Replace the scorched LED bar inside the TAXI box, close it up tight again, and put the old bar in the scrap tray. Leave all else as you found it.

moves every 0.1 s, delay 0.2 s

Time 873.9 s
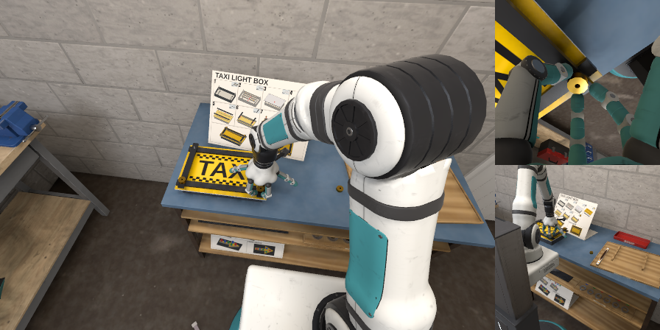C552 R511674361499600500490500401030t500477646i612464630m514519647r486519647l387464629e535536296 E508553

R501499498500500500500
hold
Rt500501501m499499500r501498500
Rt500504501m497496500r503496500
R501499499500501500500t500505500r503496500
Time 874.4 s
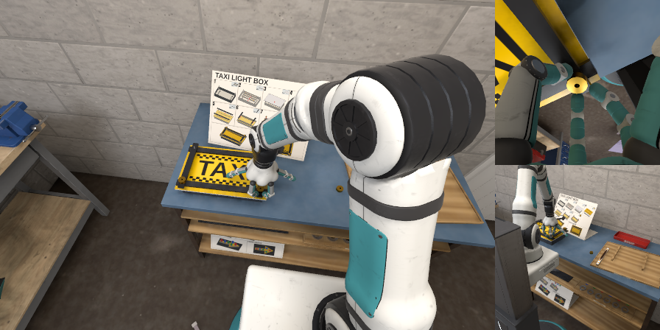C552 R511674361499600500494500400030t500477646i612464630m514519647r486519647l387464629e535536296 E508553

R501499499500503500500t500506500m497496500r504495500
R501499499500504500500t500501500m497496500r501499500
R501499499500510500500t500507496i499500501m497495497r504494496l501500502
R501499499500518500500t500513492i494502505m493491494r507490493l504501504
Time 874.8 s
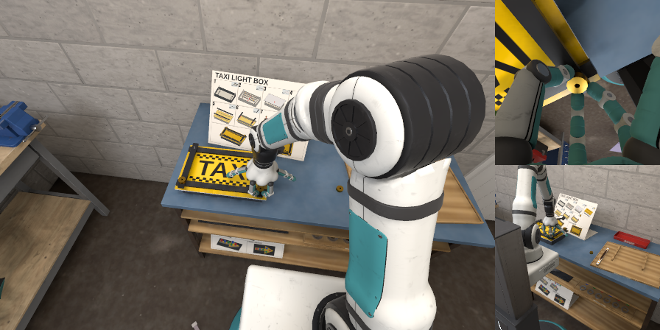C552 R511674361500600500491500400023t500480648i612464630m511516647r489516648l387464629e535536296 E508553

R501499499500532500500t500514492l506502505
R501499499500545500500t500513493i494502505r506490494l506502505
R501498499500552500500i494502505m493492494r506489493l506502505
R501498499500553500500t500514492i494502505m492491493r507488492l506502505
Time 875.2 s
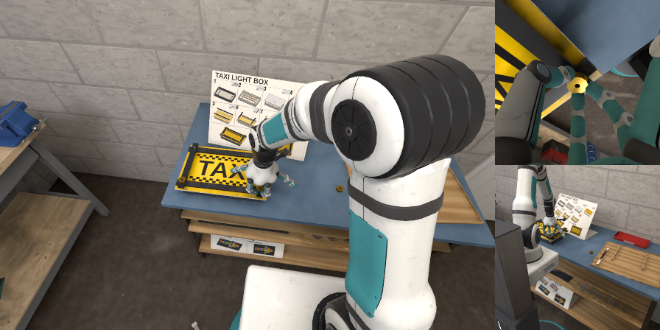C552 R511674361500600500457500410021t500482647i607465634m511514647r490515647l392465633e535536296 E508553

R501499499500553500500t500516491i494502504m491490492r508487492l506502504
R501498499500553500500t500517490i493502504m490489492r509486491l506502504
R501498499500553500500i494502504l506502504
R501498499500553500500i493502504l507502504
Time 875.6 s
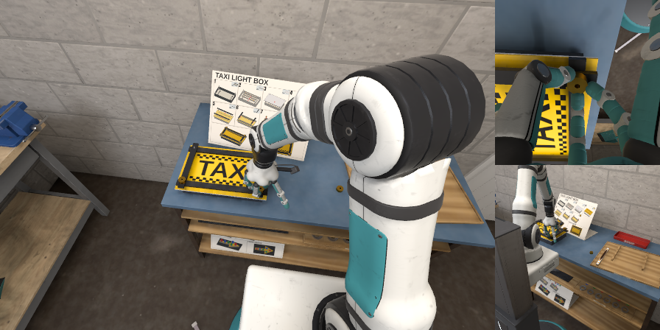C552 R511674361500600500406500467020t500482646i600468639m511514646r489515647l399467639e535536296 E508553

R501498499500553500500i494502503l507502504
R501498499500553501500
R501498499500553501500t500516491i497501501l504501502
R501498499500553500500
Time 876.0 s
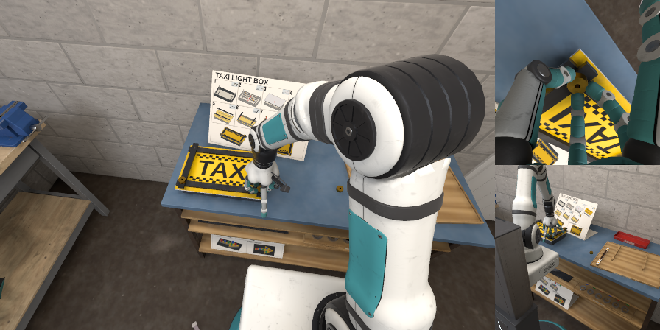C552 R511674361500600500410500543020t500482646i592470644m511514646r489515647l407470643e535536296 E508553

R501498499500553500500
R501498499500553500500i499500501l502501501
R501498499500553500500
R501498499500553501500
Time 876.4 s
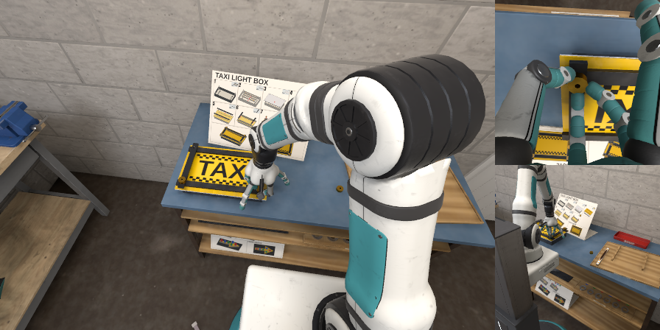C552 R511674361500600500467499594020t500482646i590471645m511514646r489515647l410470645e535536296 E508553

R501498499500553501500
R501498499500553500500
R501498499500553500500m488490492
R501498499500553501500
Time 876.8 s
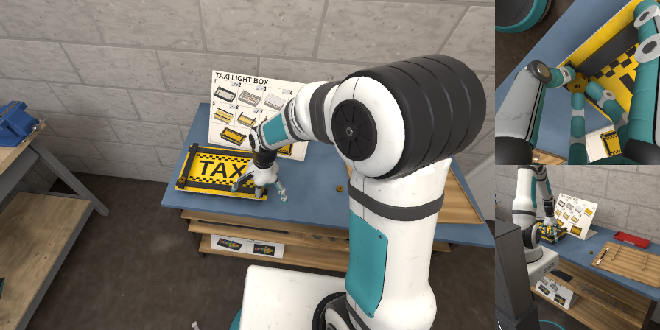C552 R511674361500600500543500590020t500482646i589471645m512514646r490515646l411471645e535536296 E508553

R501498498500553501500
R502498498500553500500t500511494i499500500m489495494r503488494
R501498498500553500500t500512493m487495493r502486493
R501498499500554500500t500515492m487493493r501484493
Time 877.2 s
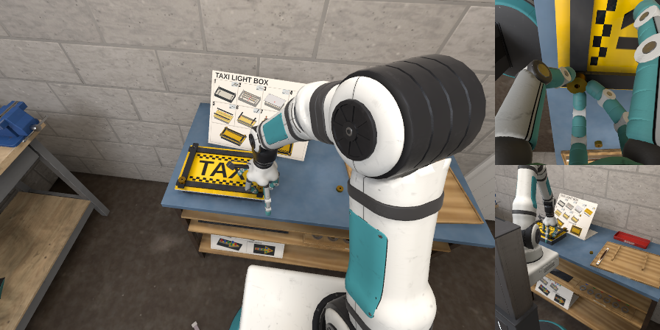C552 R511674361499600500594500534020t500482646i589471645m513513646r493517646l411471645e535536296 E508553

R501499499500554500500t501516491i501500500m486491492r502483492
R501499497499553501500t501516491m488492493r501482492
R500499497500553501500m488494493r500480491
R500499497500550500500t501516491r500480491
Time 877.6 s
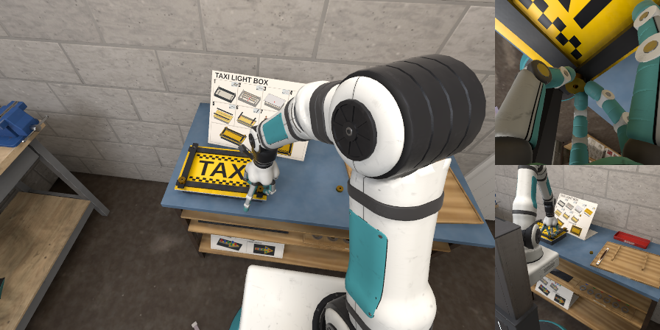C552 R511674361500600501590500457019t500482646i589471645m511512645r494518646l411471645e535536296 E508553

R499499497499532500500
Rt501516491m488496494r497479491
R499499497500503500500
Rt501516491m488498496r496477491
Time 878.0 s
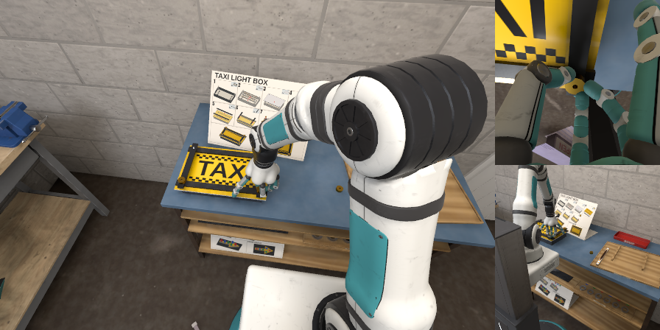C552 R511674361499600500553501415018t500482646i589471645m511510644r495518646l411471645e535536296 E508553

Rt501516490m489498496r495477490
R500499499t502516490m490498496r495477490
Rt502516490m491498496r495476490
Rt502516491m493498497
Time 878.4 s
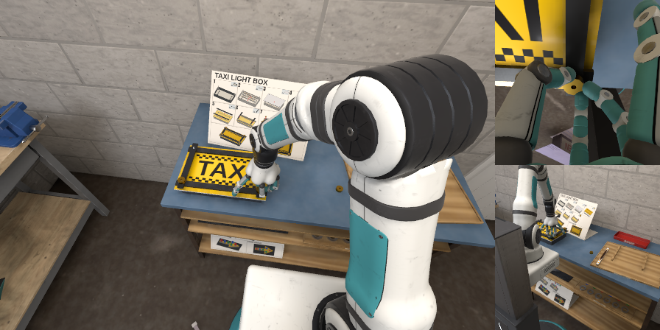C552 R511674361500600501552501415017t500483646i589471645m509511644r494517646l411471645e535536296 E508553

Rt502516491m495498498r496477490
Rt501513492m496498498r501482491
R497499497t501506497m498499499r499491497
R496499497t500499500m500500499r499500500
R496499497m500501500r499500500
Rr498500500
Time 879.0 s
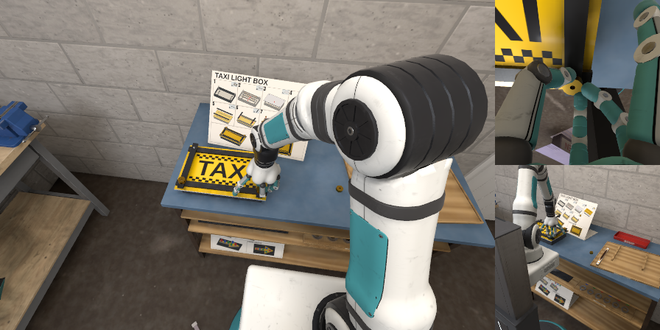C552 R512674361500600501552501414018t500482646i589471645m508511644r494518646l411471645e535536296 E508553

Rt500500499m498501499r498499499
R499500498t500499499m498501498r497500499
Rt500494499i506498497m501505499r494504499l494498497
Rt500492500i513496492m503507500r493504500l487496492
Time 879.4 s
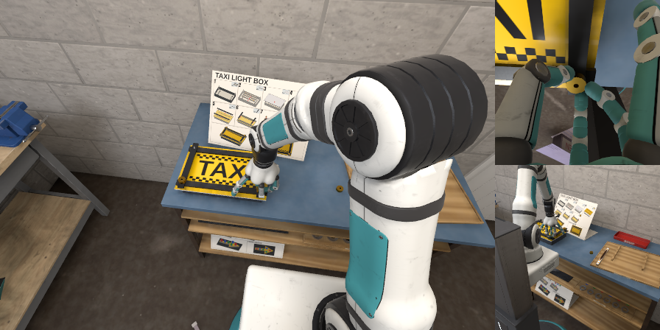C552 R511674361500600501551501414023t500480646i589471645m511514645r492519646l411471645e535536296 E508553

Rt500494501i516495489m504508502r495503501l485495491
Rt500498501i515495489m504505502r497501501l486495490
R502494499500499500500i511496492m502502502r499500501l489496491
R503487499i507498495m501500501l492498493
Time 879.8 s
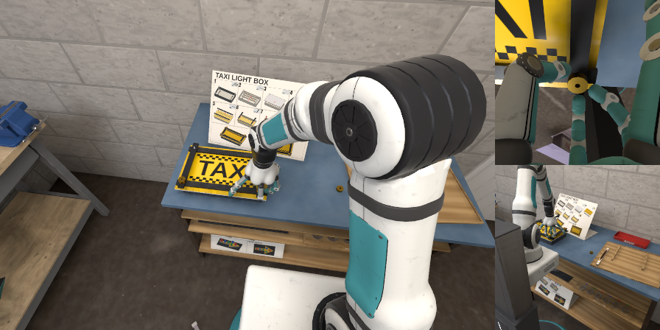C552 R511674361500600500552501414037t500473646i603467637m514521645r485522646l397467638e535536296 E508553

R514482501500494500500i504499497r500499500l495499496
R528481503500489500500l497499498
R543486505500484500500
R554493507500481500500
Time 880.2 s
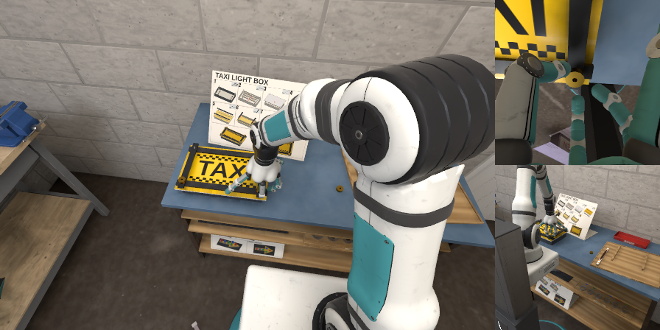C552 R515668362500600500557501418038t500473646i612464630m515522647r484522647l388464630e539534292 E508553

R559498508500480500500
R560499508500480499500l499500499
R560499508500480499500
R561499508500480499500
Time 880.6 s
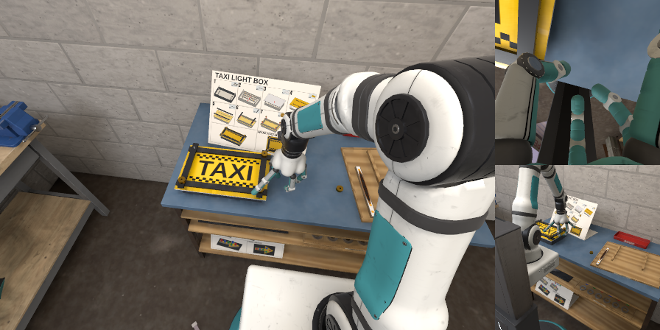C552 R537666365499600500577501436038t500473646i612464630m516522647r484522647l388464630e546533292 E508553

R561500508501480499500
R559501507501480499500
R555507507500480499500
R550515506500481499500
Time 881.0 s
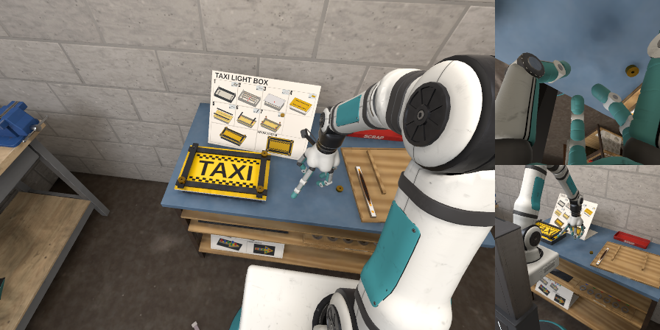C552 R563666368499600501592501462038t500473646i612464630m516522647r484522647l389464631e555534294 E508553

R542522506500483499500
R533525504500485499500
R523522502501488499500
R515516501501492499500
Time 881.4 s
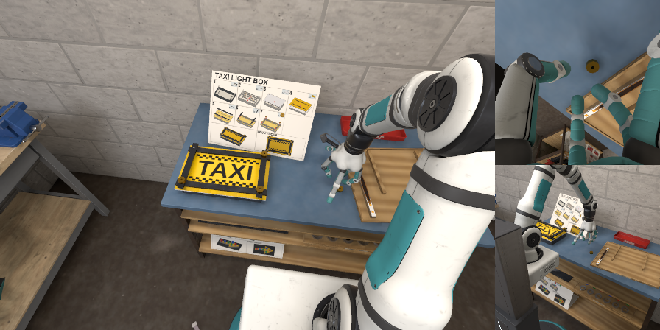C552 R582673371499600500599501488038t500473646i612464630m516522647r484522647l389464631e563540303 E508553

R507508500
hold
hold
R500506499
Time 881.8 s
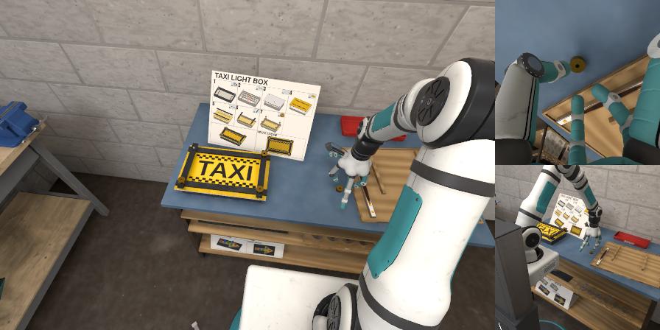C552 R588680372500600500600500498038t500473646i612464630m516522647r484522647l389464631e565542306 E508553

R500514499
R500520499
R500521499
R500518499
